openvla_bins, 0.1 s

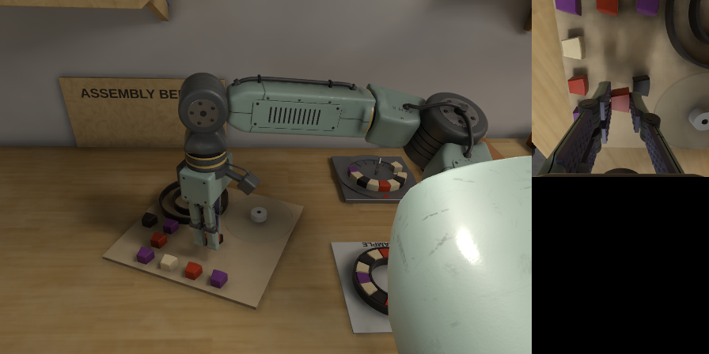R -97 98 700, -4 82 56, 34 -52 78, 21. Base. Camera 543, 3 -82 -57

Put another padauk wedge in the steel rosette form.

141 121 136 128 128 128 36 128 128 128
